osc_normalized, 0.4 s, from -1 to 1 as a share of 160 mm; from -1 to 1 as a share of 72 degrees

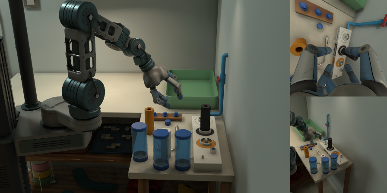R 506 -7 177, 56 -4 -83, 53 -75 40, 64, tips 0 -41 157, 41 0 157, 0 42 157, -41 0 157. Base. Camera 150 -1413 812, 16 90 -40, 98 -19 -3

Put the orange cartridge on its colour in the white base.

[-0.451, 0.207, -0.083, 0.001, -0.020, -0.040, 0.20, 0.000, 0.000, 0.000, 0.000, 0.000, 0.000, 0.000, 0.000, 0.000, 0.000, 0.000, 0.000, 0.000, 0.000, 0.000]
